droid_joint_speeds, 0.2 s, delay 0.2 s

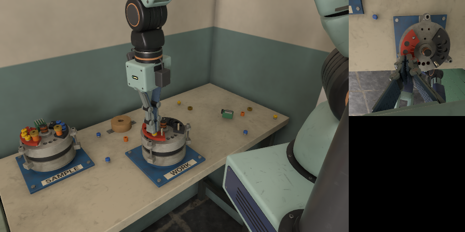R joints -53 25 -19 121 13 36 -10, 352 240 144, 0 0 -100, 58 -81 0, 1. Torso joints 378. Base. Camera -203 349 513, 82 -25 -52, -29 -96 0

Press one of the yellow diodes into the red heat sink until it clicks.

[-0.02, -0.05, -0.02, -0.01, -0.03, 0.05, 0.03, 0.89, 0.002, 0.000, 0.000, 0.00]
